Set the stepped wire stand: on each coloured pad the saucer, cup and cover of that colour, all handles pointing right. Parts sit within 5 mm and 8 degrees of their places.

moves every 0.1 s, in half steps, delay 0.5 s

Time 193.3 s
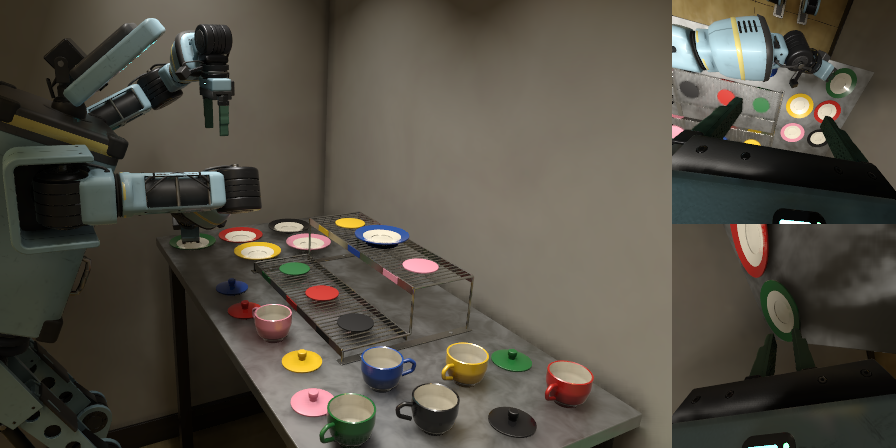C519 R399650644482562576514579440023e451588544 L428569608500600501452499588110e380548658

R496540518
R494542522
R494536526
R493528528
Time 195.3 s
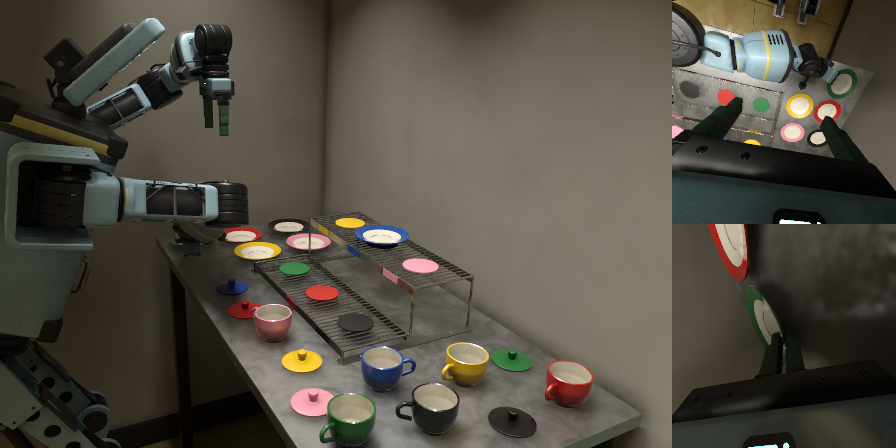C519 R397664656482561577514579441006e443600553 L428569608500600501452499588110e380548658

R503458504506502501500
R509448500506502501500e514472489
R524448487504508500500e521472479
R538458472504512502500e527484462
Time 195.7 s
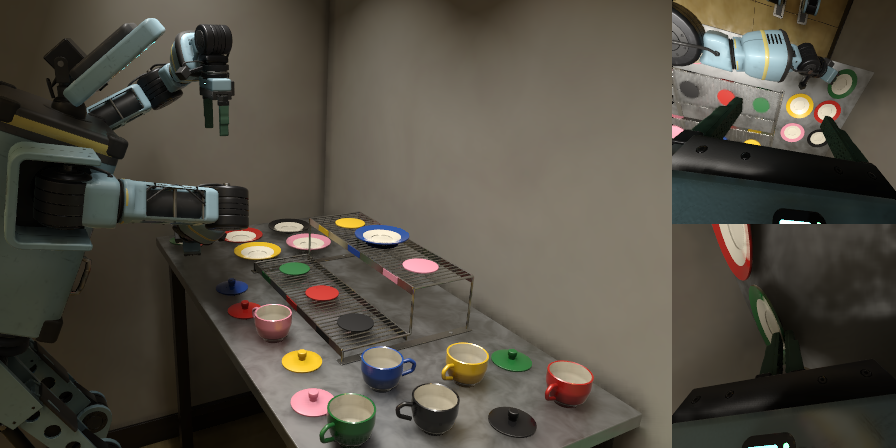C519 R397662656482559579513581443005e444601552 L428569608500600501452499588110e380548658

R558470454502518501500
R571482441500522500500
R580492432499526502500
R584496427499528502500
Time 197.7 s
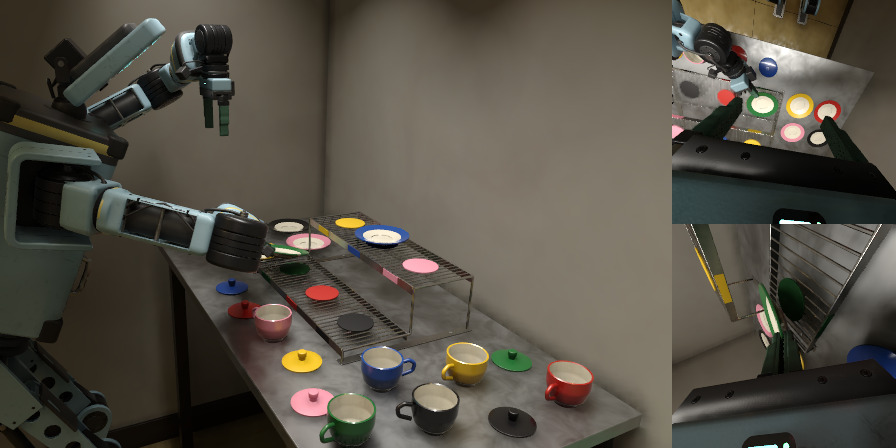C519 R464645600543554572473584454003e459597488 L428569608500600501452499588110e380548658

R502502505
R505506509
R508514515503500499500
R509520518
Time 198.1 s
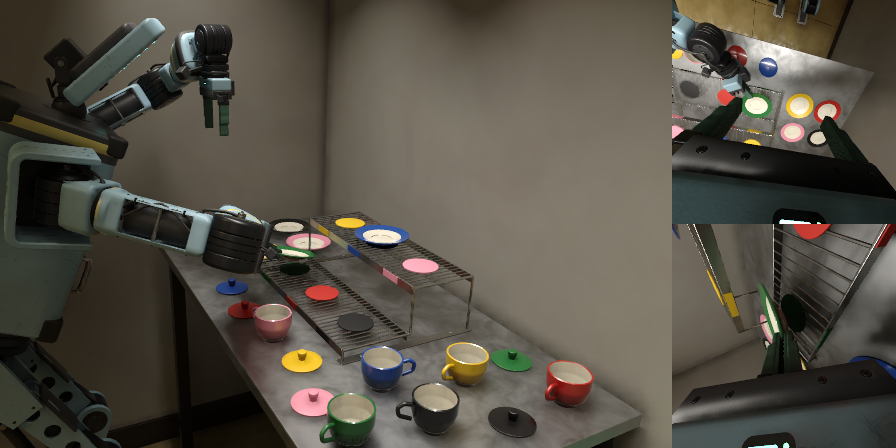C519 R466645599545553571472584455003e458596487 L428569608500600501452499588110e380548658

R509526518
R507528517500498500500
R505530509499498502500
R499528502497500501500
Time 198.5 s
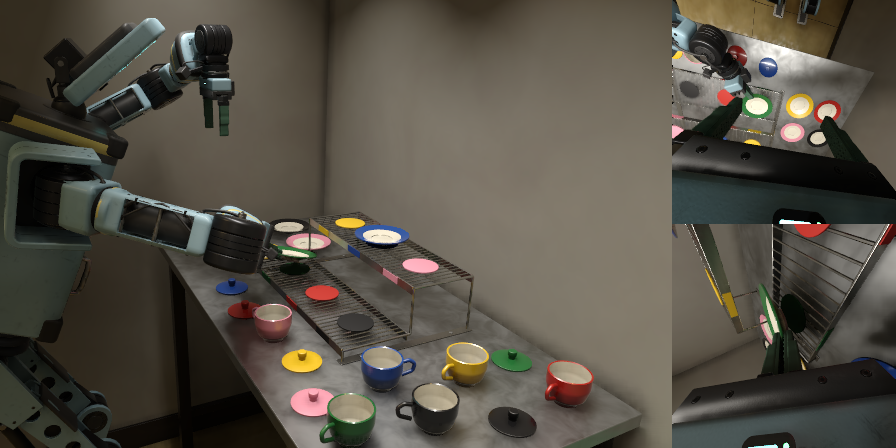C519 R467646600545553572472585455003e459597488 L428569608500600501452499588110e380548658

R495528496
R496530494494500504500
R497526496
R499520497493500505513
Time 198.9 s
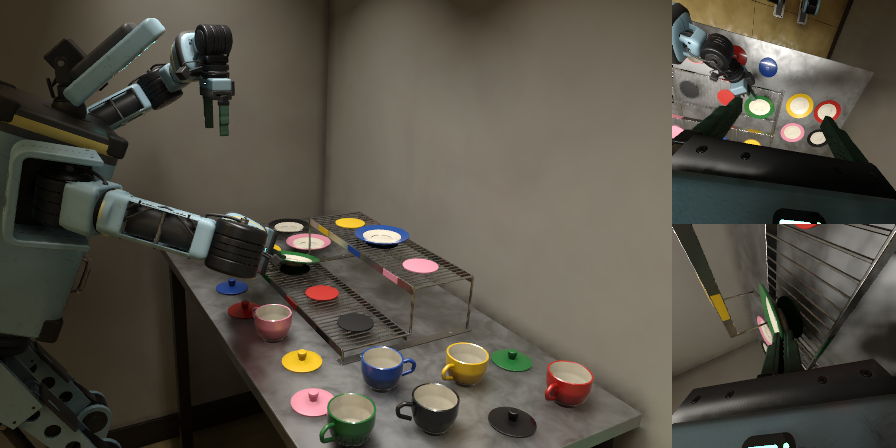C519 R469652604544553572472585455003e458601492 L428569608500600501452499588110e380548658

hold
hold
hold
hold
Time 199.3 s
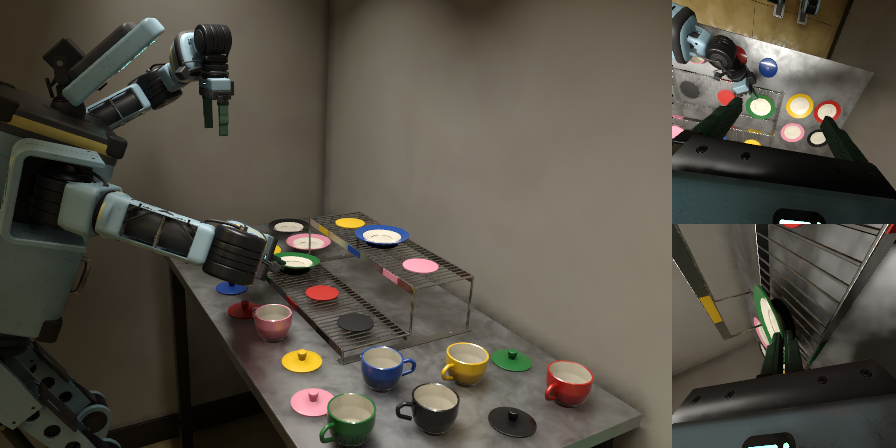C519 R469656603545553572473585455005e458604492 L428569608500600501452499588110e380548658

hold
R497498496 L501510503503504499500
R495494491 L502522505504508497460e494498508
R492484485 L502538510509514495460e483492516
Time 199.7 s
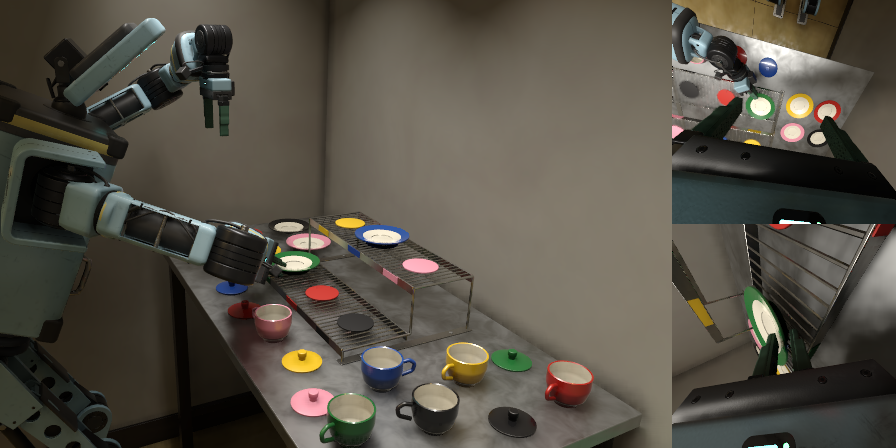C519 R468658603544555571471583453018e458603492 L428569608500600501452499588110e380548658

R489476477499500502500 L504554515512518493460e478486518
R490468462499504506500e500470464 L504570520517524493460e475482519
R497464445499508511540e496462449 L504582524520530492460e480492519
R509460431498510517540 L507584523521532493461e491510518
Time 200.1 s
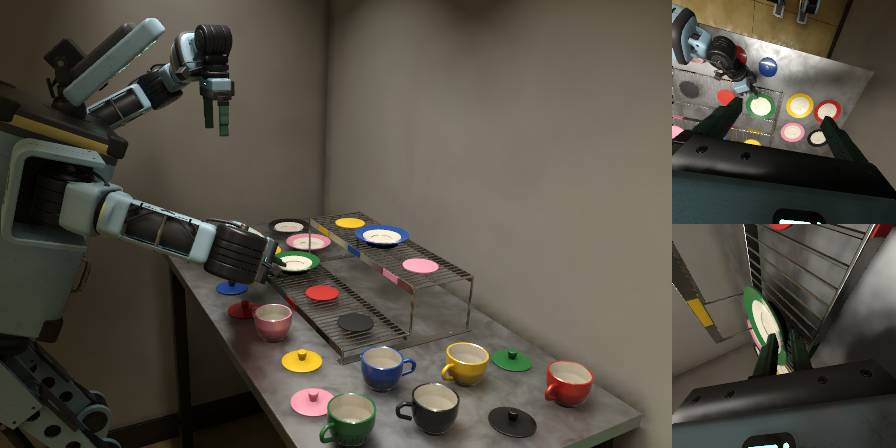C519 R468658603544556571471583453018e458603492 L428570608501600502454499589110e380548659

R515468418498512523540 L508588526520530494500e504528515
R525468408498518528540 L507584523522530495500e506532514
R530474401497520530540 L505584522524530496500e507532512
R532476398497522530538 L505584522524528496500e507526508
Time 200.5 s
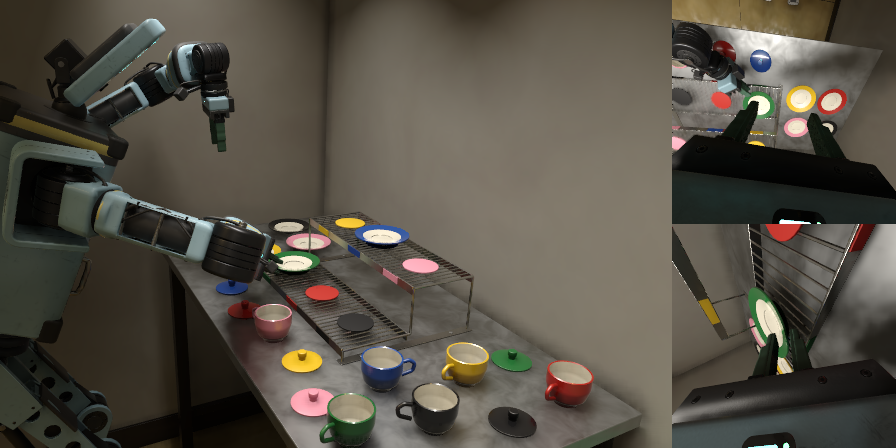C519 R466652596543557569467582453018e458597484 L429583612507599512468490594055e375546663

R533480396496524531500 L506584525524528496500
R532482398494524530500 L507584523525528499500
R533486398494524530500 L507586523527528500500
R534488397495526529500 L507584523527526500500
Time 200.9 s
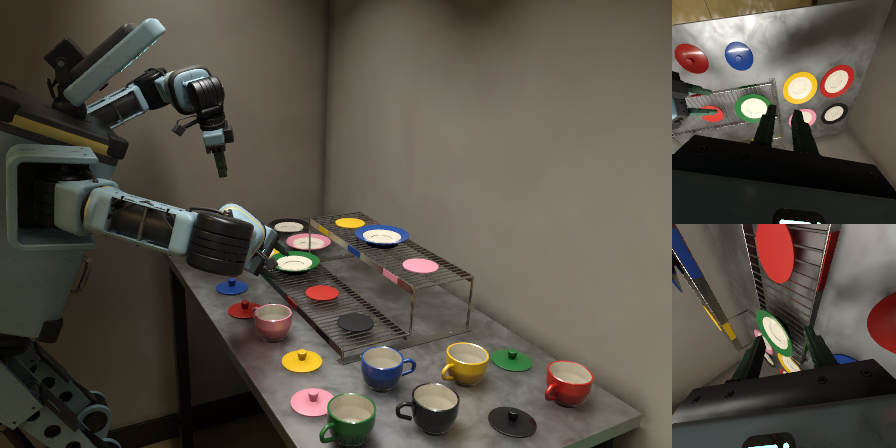C519 R471645577540566563448573456069e452587465 L430602618515595526490475596023e376552666

R533492396493526528500 L505582522526526501500e519528489
R530494397491526527500 L504582524527526504500e522528482
R532494398492528525500 L505580522527524504500e524530478
R532496398492530525500 L504574520525522503500
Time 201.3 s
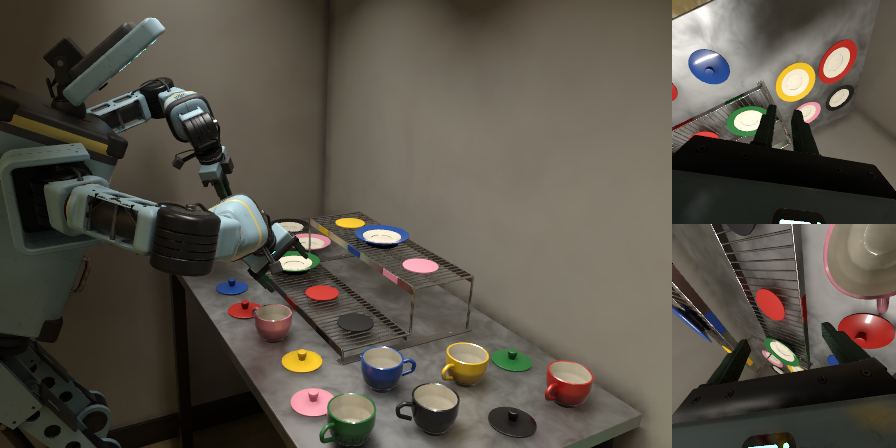C519 R478640555534577554426558465100e441582449 L432621623524589539510457590023e379559666

R532494398491530522500 L506558516521518501500
R531496395490530522500 L501544512516512503500
R533494396490530522500 L501526507510506503500
R532494398490530522500 L500512504
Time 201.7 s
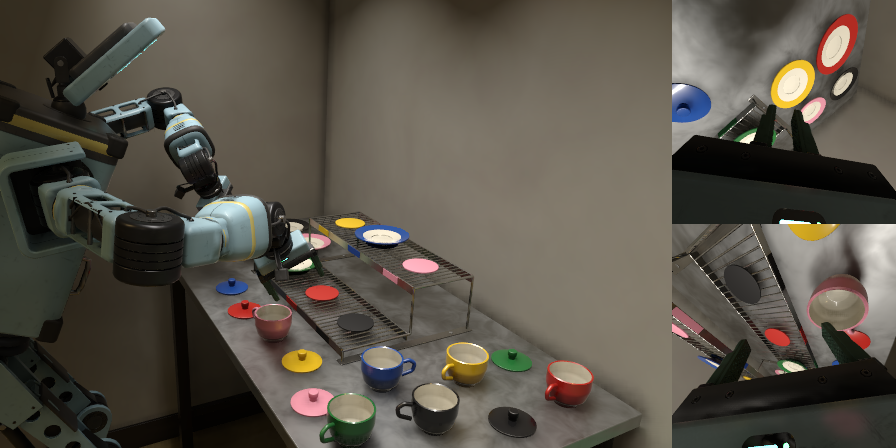C519 R485638532527585544410539479100e432582440 L433639628531580551528440575023e384566663

R532494398489530519500
R532494398487532518500
R533494396487532518500
R533494396488532516500
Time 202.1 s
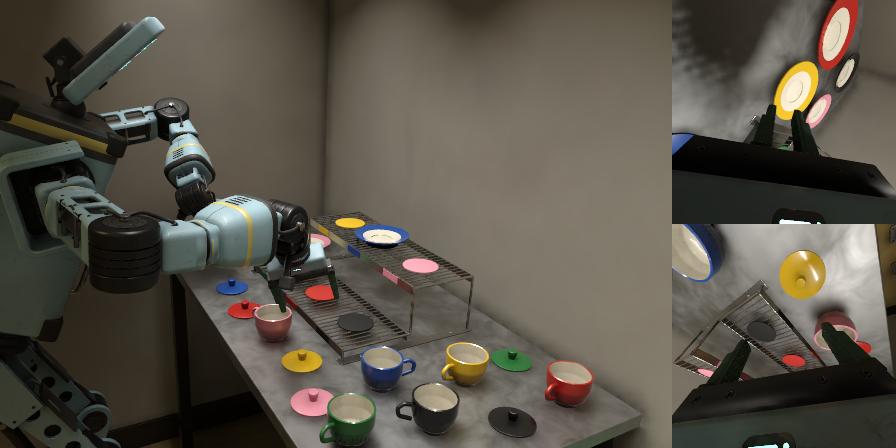C519 R493637509521592533403522499100e427582436 L434651631536572559538431562023e387571660

R532494398486532515500
R531492399484532515500
R530492406485530513500
R525494416487526509500
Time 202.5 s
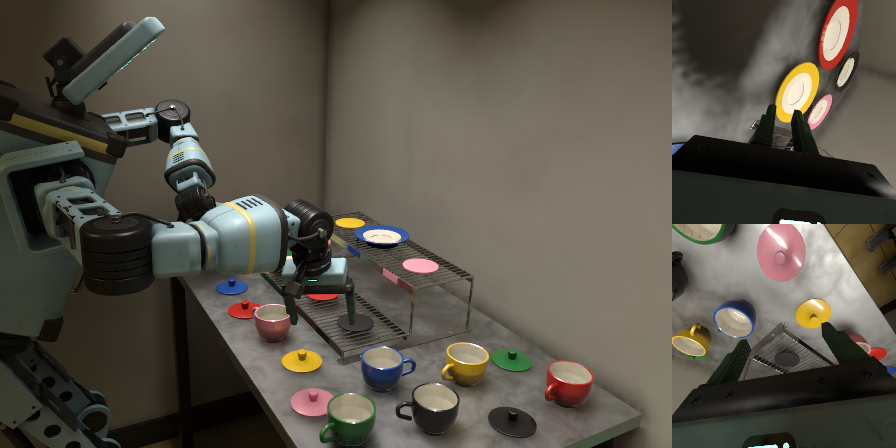C519 R500636486513597521403508521100e427582436 L434652632536572559538431561023e387571660

R521494433488522507500e521490517
R515496454491514505500e517488515
R511496472495508502500
R504498487496504500500
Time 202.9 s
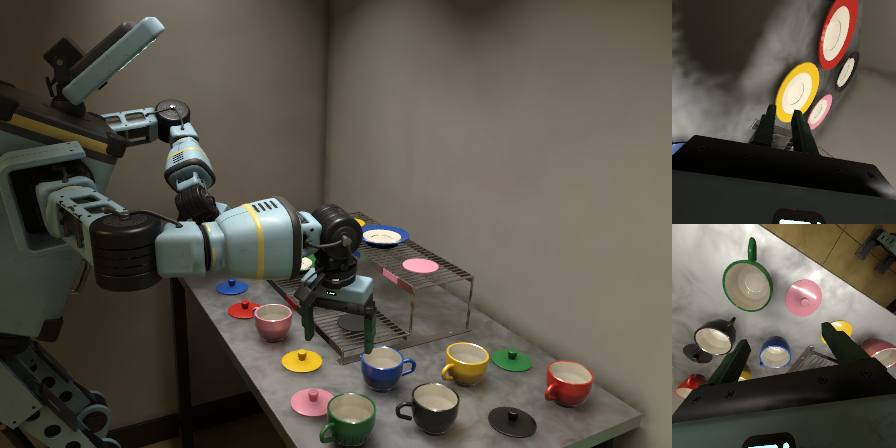C519 R507634464505600509410500543100e431581440 L434652632536572559538431561023e387571660

hold
hold
hold
L502506501500502500500
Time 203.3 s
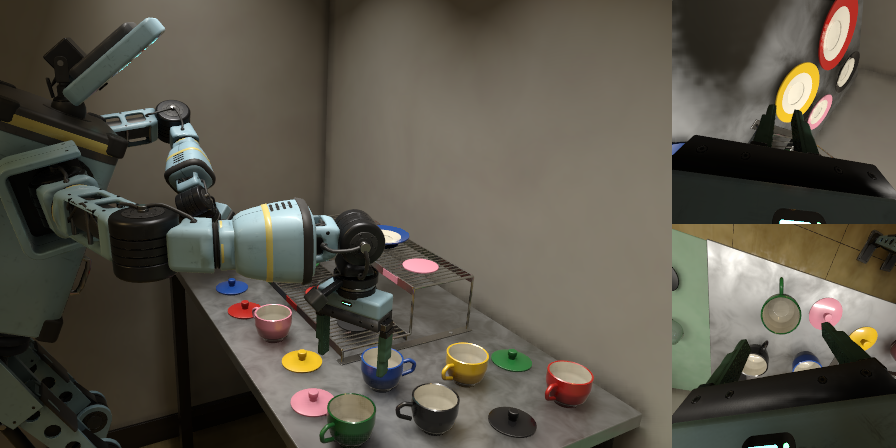C519 R511633451500600502417499555100e435579443 L434652632536572559538431561023e387572660

L505514504
L507522508
L508530511
L513536515e504518497
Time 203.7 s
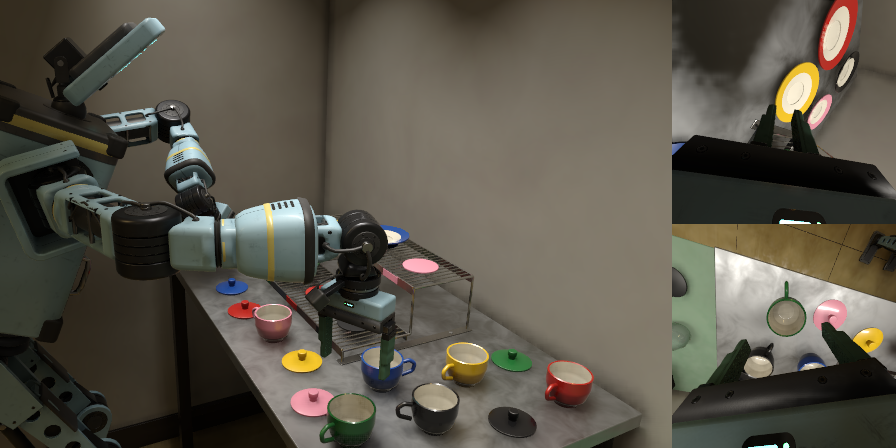C519 R512633450500600500417500556100e435579443 L434652632536572559538431561023e387572660

L517538519e504518497
L518534522
L517528524
L515518525
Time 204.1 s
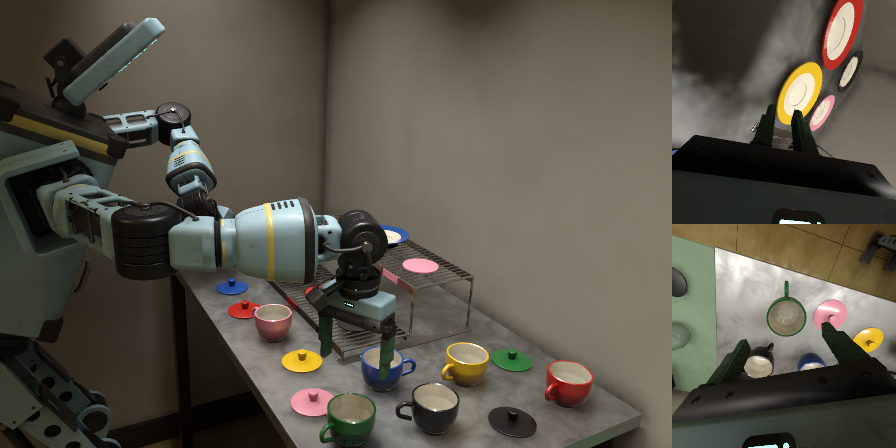C519 R512633450500600500417500556100e435579443 L435656633537572559538431561023e387575660

L511512519
L507506512
L505504507
hold
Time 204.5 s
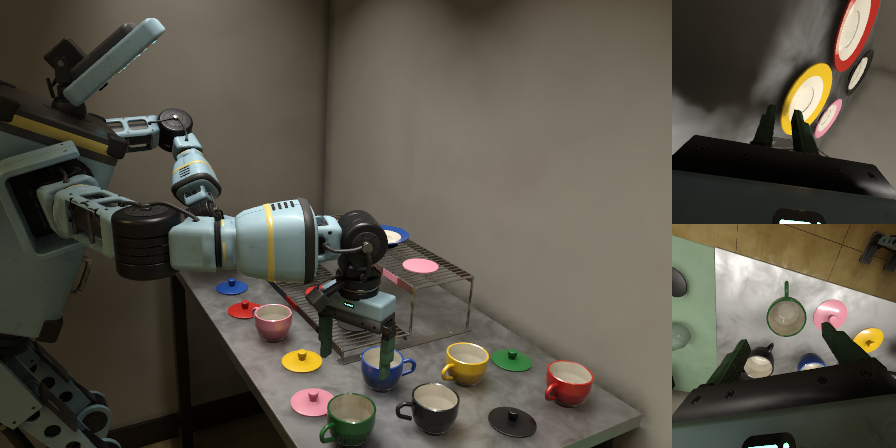C519 R512633450500600500417500556100e435579443 L439664638537572559538431561023e387579660

hold
L500498500501500498477
hold
L500500500500500500500
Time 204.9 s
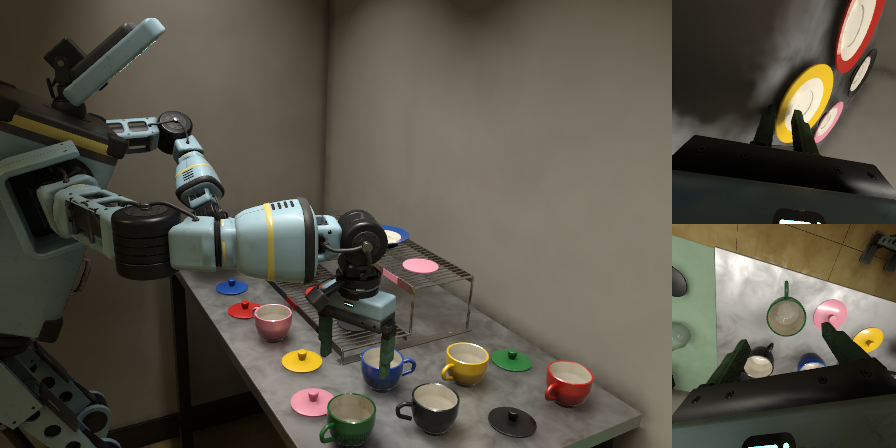C519 R512633450500600500417500556100e435579443 L441666641537572559539431561023e387580662

hold
hold
hold
L499498502499500502500
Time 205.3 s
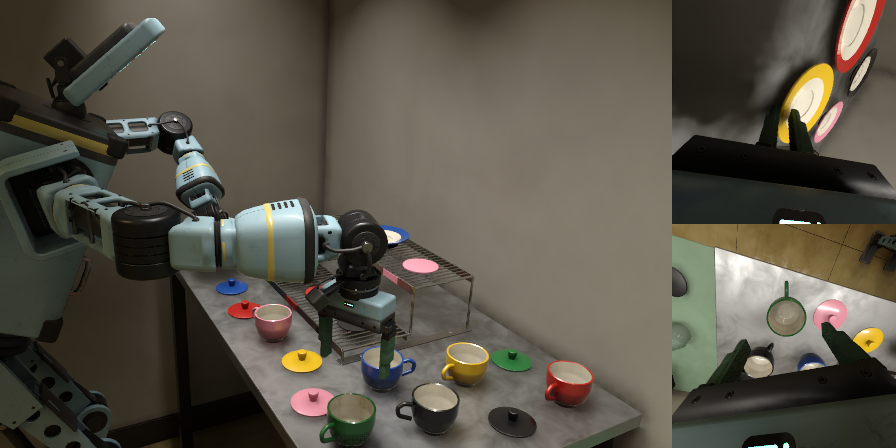C519 R512633450500600500417500556100e435579443 L441665641538571559538430561010e387580661

L501488503503500499500
L504472506506500496500
L505456509510500494500e498468499
R500500500 L507440508512500493500e501460494
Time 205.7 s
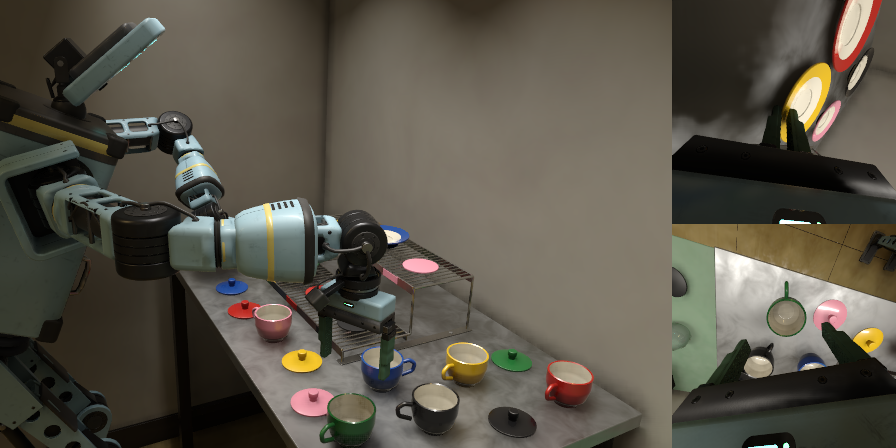C519 R512633450500600500417500556100e435579443 L441665641538571560537429560010e387580661

L508430506513502491500e499458493
L519416502512506493500e493448497
L530408499510508494500e487440498
L539406492504512495500e485440499
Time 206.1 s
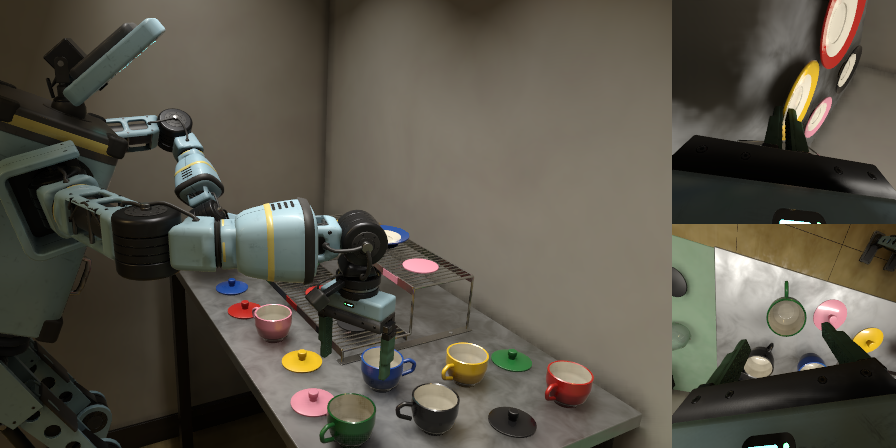C519 R512633450500600500417500556100e435579443 L442658643541565564534424555004e387576661

L549406486501516498500e486446498
L561416480500520500500e487454494
L575422478501526498500
L587448471501530498500
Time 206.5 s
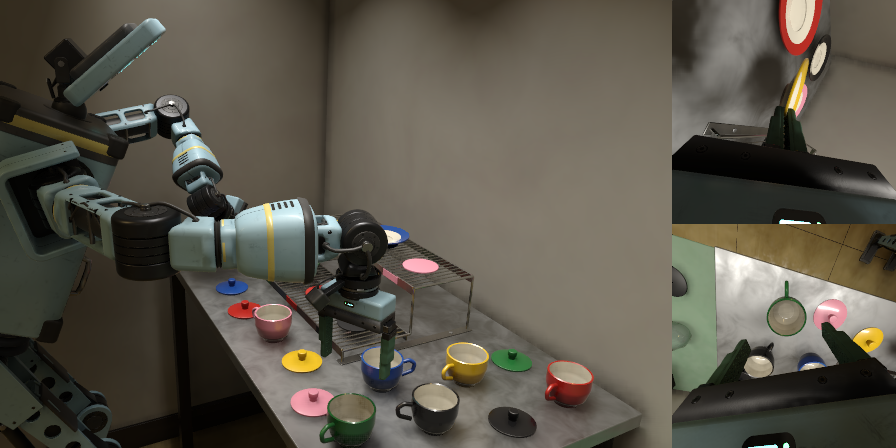C519 R512633450500600500417500556100e435579443 L446641643546557568532418547004e386565660

L600464468502534496500
L608480465502538496500
L608488465502538496500e521516475
L601492466503536495500
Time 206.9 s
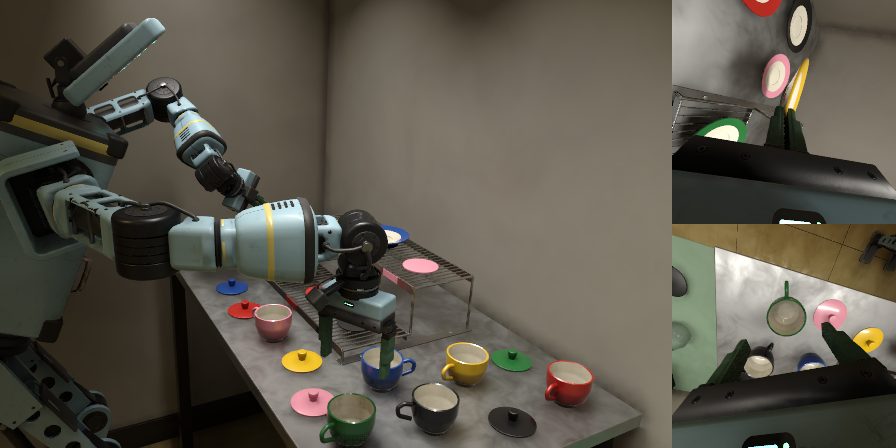C519 R512633450500600500417500556100e435579443 L459623640556557560539418542004e383555659

L591492468505532494500
L567498477503524495500
L543498485502516496500
L519500493
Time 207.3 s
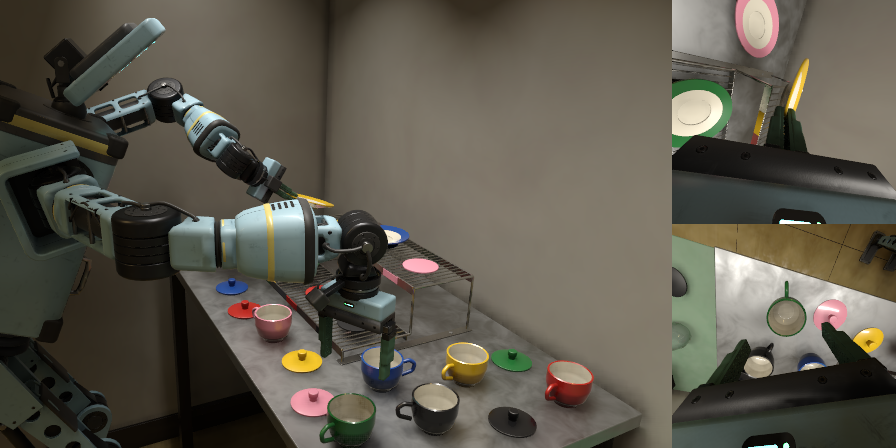C519 R512633450500600500417500556100e435579443 L482617632571556543548417530004e387557654

hold
hold
hold
hold
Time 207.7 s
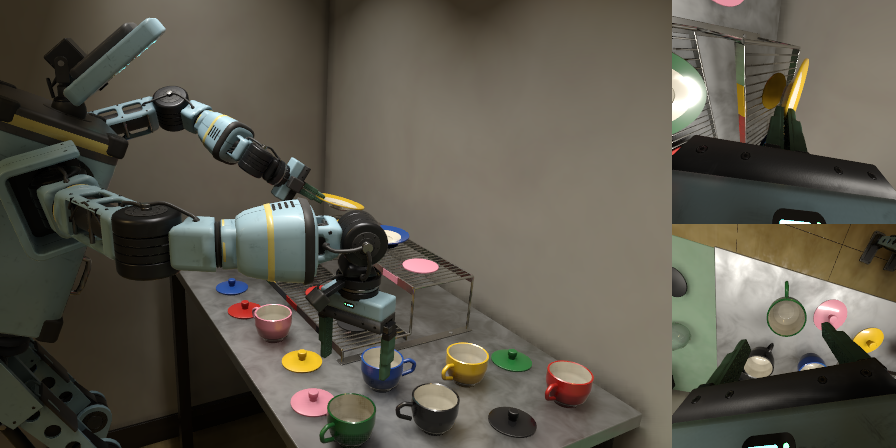C519 R512633450500600500417500556100e435579443 L497616627579553530550415519004e391562650

hold
L505504503
L510510503
L515518505
L520524505
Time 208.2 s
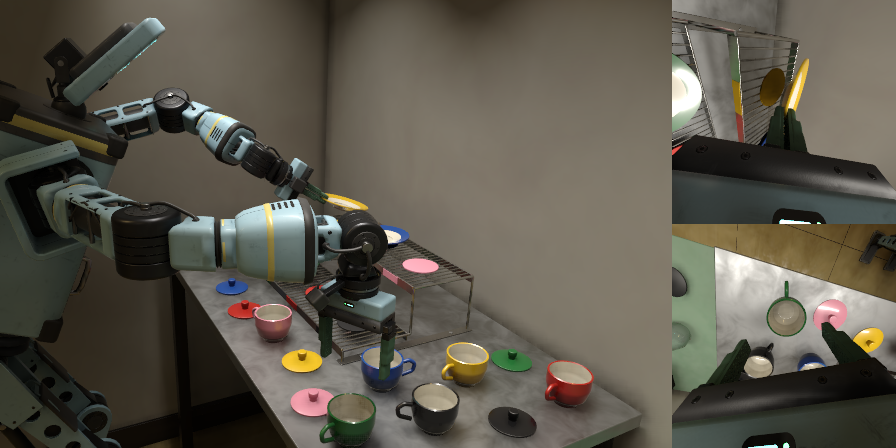C519 R512633450500600500417500556100e435579443 L497616627580553530550415518004e391562649

L520530505
L515534505500500500500
L509534504499500502500e507518490
L502530501499500502500
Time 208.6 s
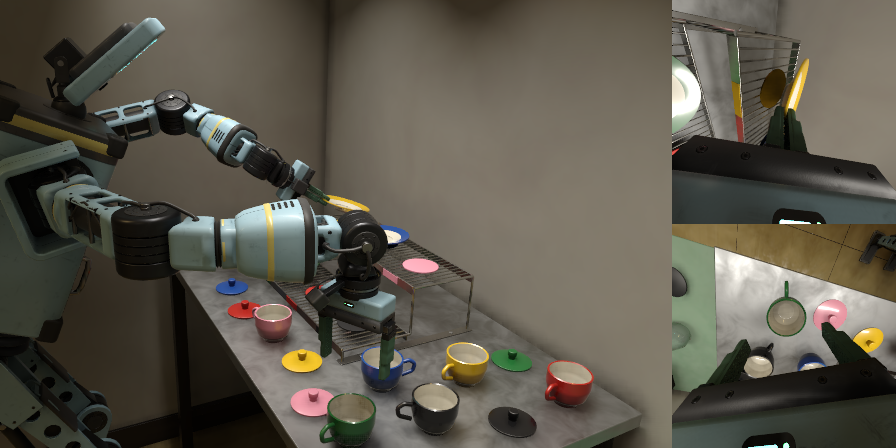C519 R512633450500600500417500556100e435579443 L499618628580553530550415518004e392564648

L495530496498500504500
L495532497497500507500
L496528498
L498520499497500507512
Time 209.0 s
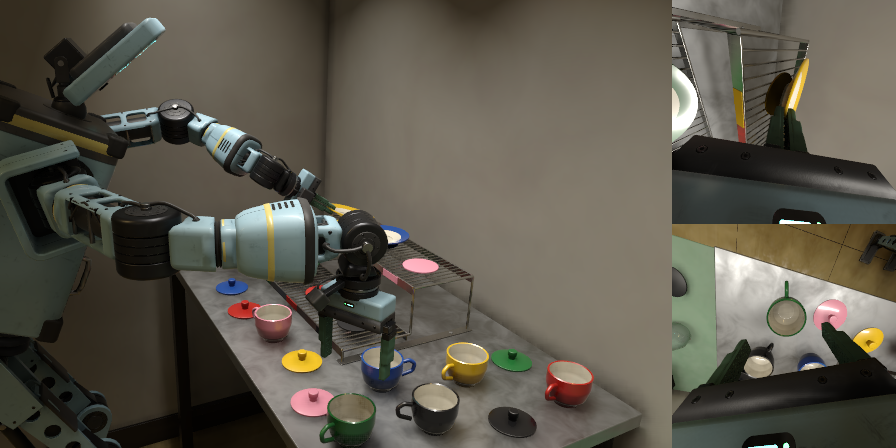C519 R512633450500600500417500556100e435579443 L503625629579553529550415518004e394570646

hold
L500506500
hold
hold
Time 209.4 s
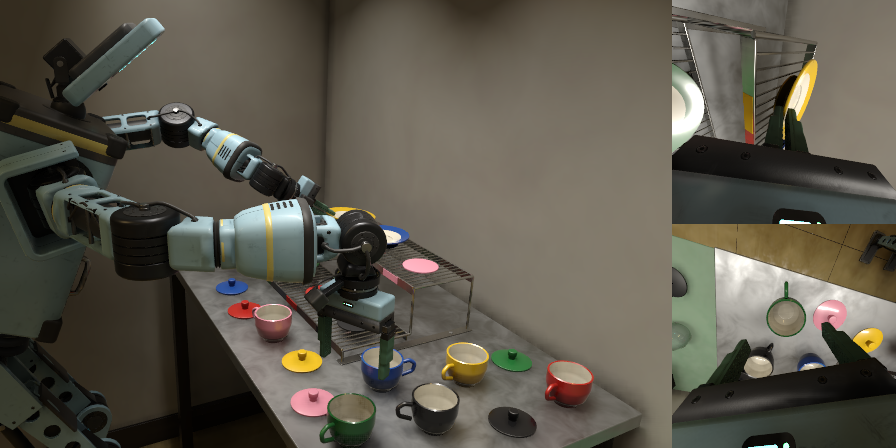C519 R512633450500600500417500556100e435579443 L502629628579553529550415518006e395572646

L498500499
hold
hold
R499512502 L496498500
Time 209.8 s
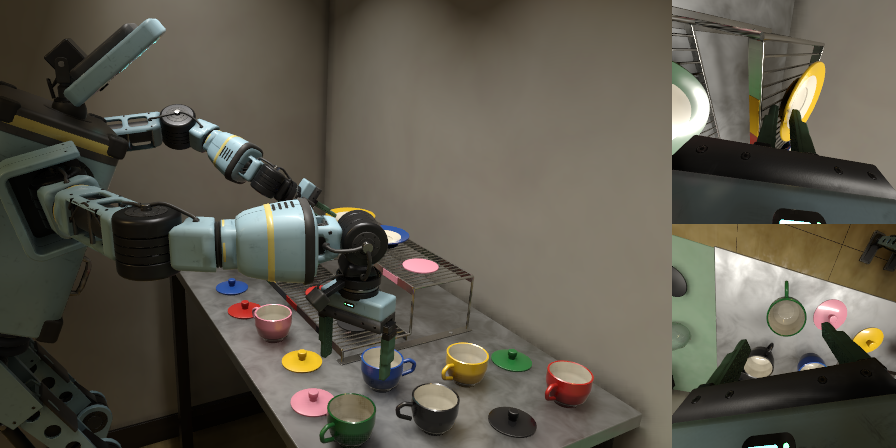C519 R512633450500600500417500556100e435579443 L502631628578555529552417519017e395573646

R500526504 L492494498
R500540504 L485484495
R499548506499500502500 L478476496499498502500
R499542506 L471466508499494502500
R500530504 L466460519499490502506
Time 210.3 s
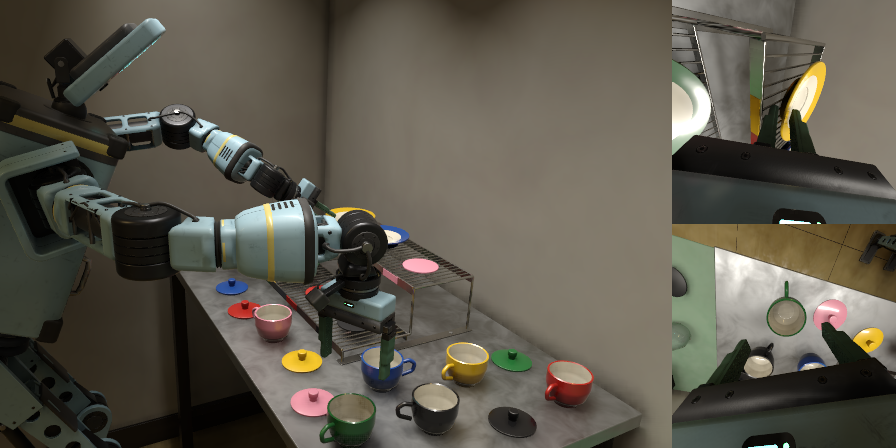C519 R512634450500600500417500556100e435580443 L502631628578556529552417520017e395572646

R498516504 L462452537498486504500e478452523
R499506502 L461450557497480505500
L460452578497474505500
L459460589496470505500
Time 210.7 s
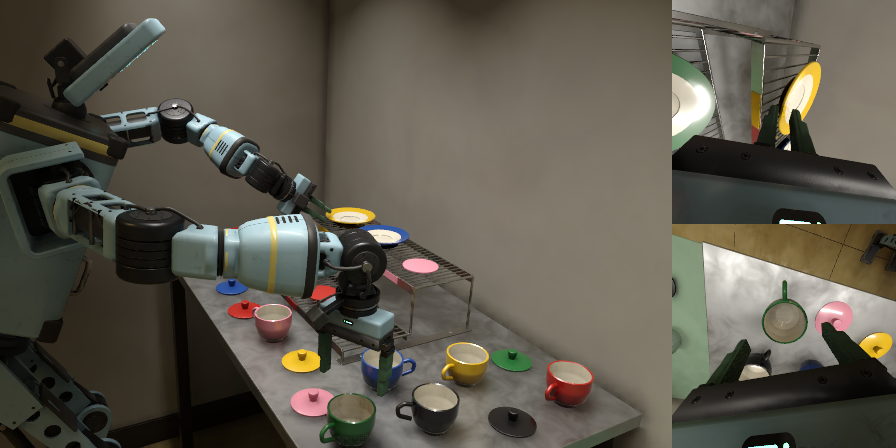C519 R512643451499600500417500556100e436581444 L497626628577556530552417521017e392567649

L462456597496468505500e469472532
L460456601497468505500e472472526
L460456601498466504500e471474524
L459458598498466504500e474480521
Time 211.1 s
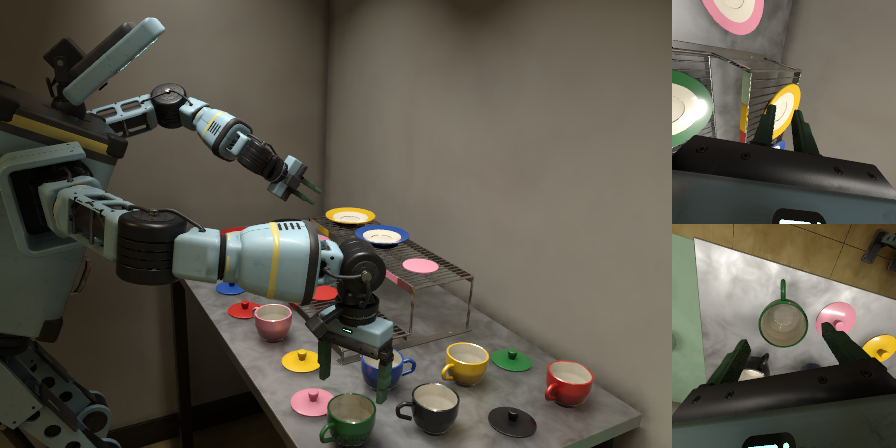C519 R511645452499600500417500556100e436582444 L488615640570559540551419530023e386558656

L459456598499468502500e476484522
L459456598499468502500e474486521
L461458594502468501500e480488515
L465460587502470501500e487490509
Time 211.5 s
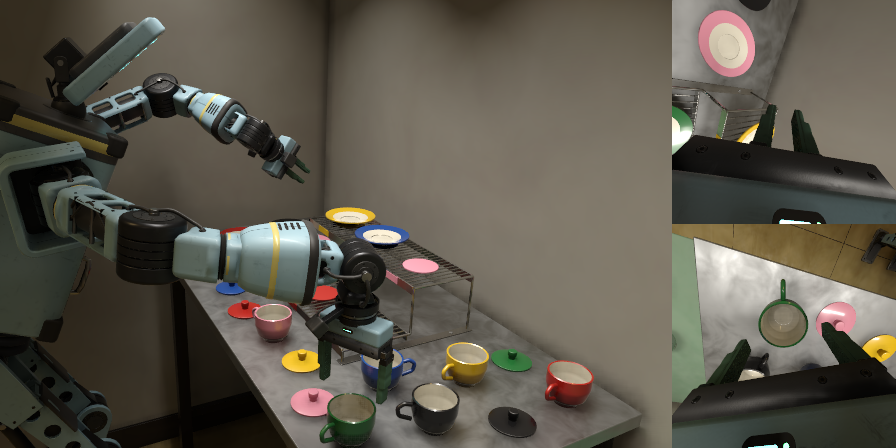C519 R511645452499600500417500556100e436582444 L480606662557562554544422544023e379552662

L470466572502474501500e490494506
L477474558503480499500e494494504
L483484540503486499500
L490486526500492500500
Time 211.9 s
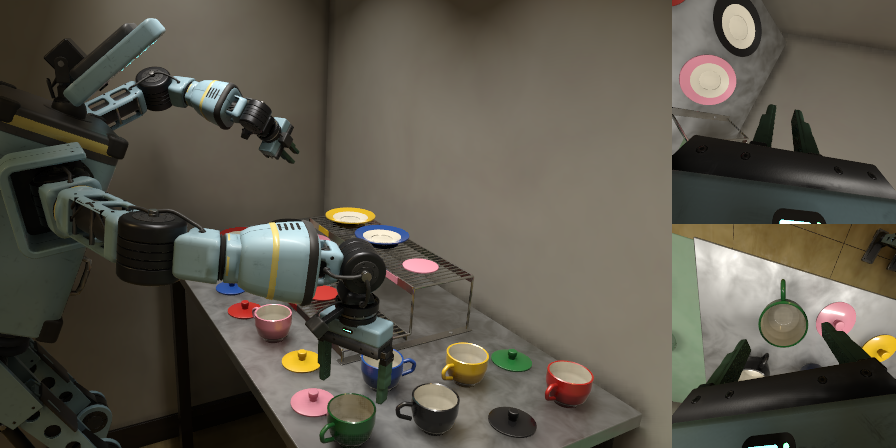C519 R512645452499600500417500556100e436582444 L471596683541563566533422554023e374549667

L495498511500496500500
hold
hold
L500498500
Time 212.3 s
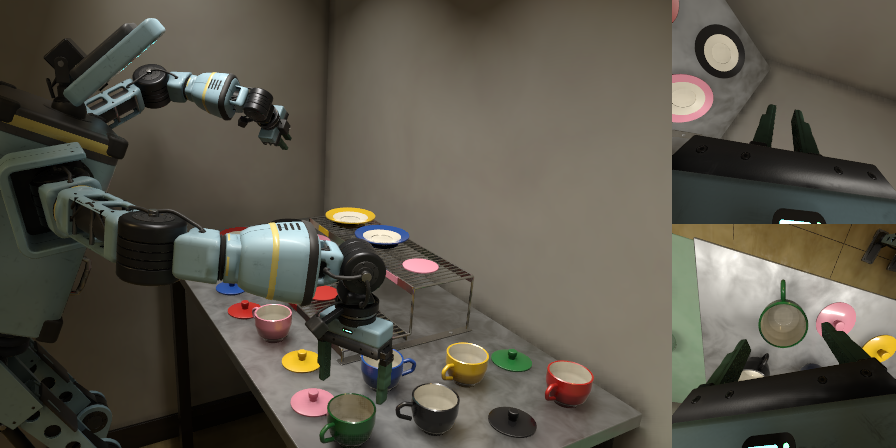C519 R512645452500600500417500556100e436582444 L465589696530562573524421557023e372548668

hold
R500506500 L500500500
R500516500
R501528498
R501536498
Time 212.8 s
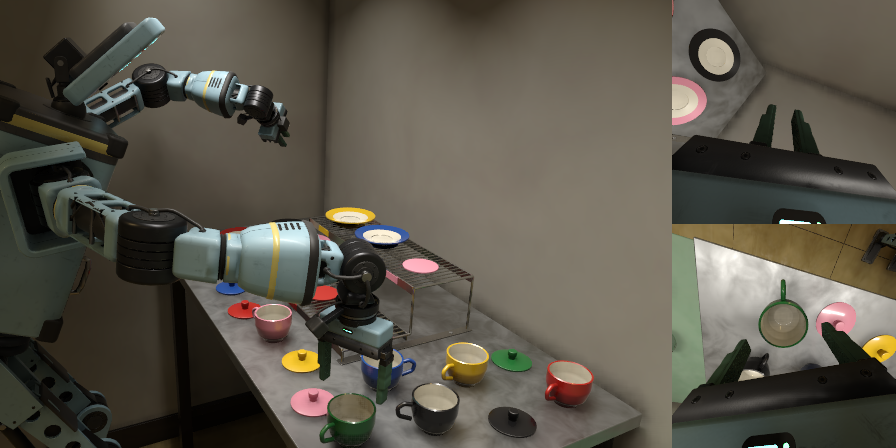C519 R512645452499600500417500556100e436582444 L464589698529562573523421557023e372548668

R500544500
R500546500501500498500
R500542500
R500532500500500500460
R500520500500500500460
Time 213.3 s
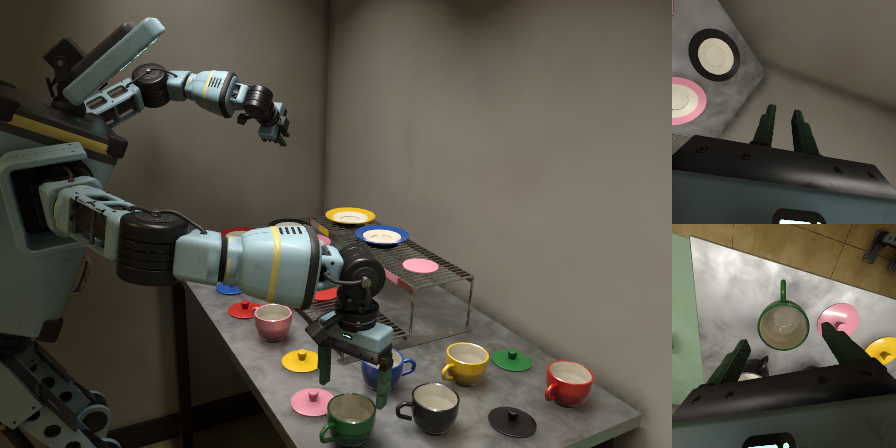C519 R512650452499600500417500556100e436583444 L464589698529562573523421557023e372548668

R500512500500500500460
R500506500500500500460
R500506500500500500490
R500506500500500500490
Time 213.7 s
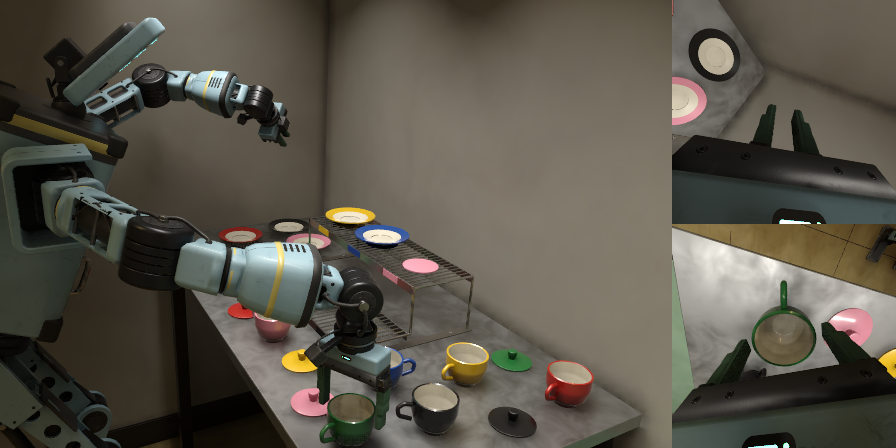C519 R512659452500600500417500556099e437585445 L464589698529562573523421557023e372548668

R500506500500500500490
hold
hold
R500500500
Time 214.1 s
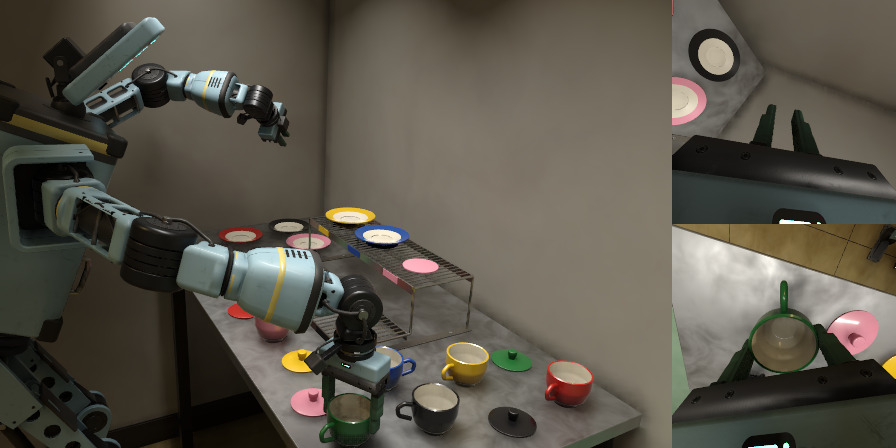C519 R512660452500600500417499556080e438585446 L464589698529562573523421557023e372548668

R499492502
R498478514498498499500
R494464530500494500500
R491458551500488500500
R487460569500484500500
R484464588500480500500e502486501
R481468600500478500500e508484506
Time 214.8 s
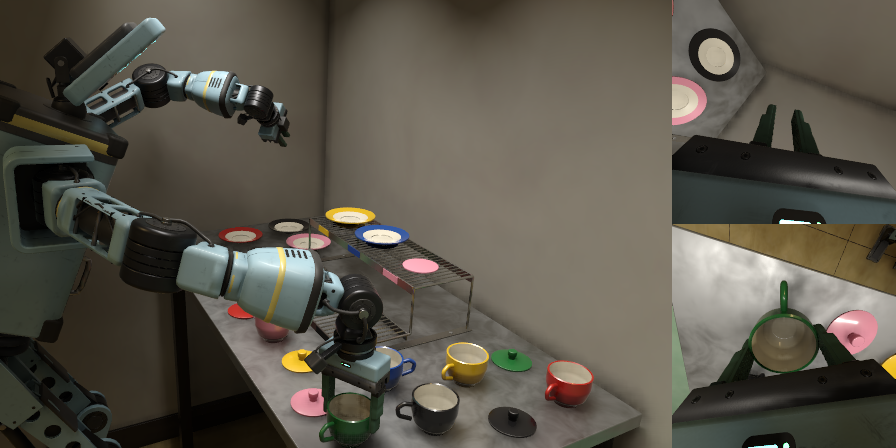C519 R511659453500600500417500556080e437585445 L465589698529562573523421557023e372548668

R480472606500476500500
R480478606502476501500
R480480606502476501500 L500496500500500500500
R479488608499476502500
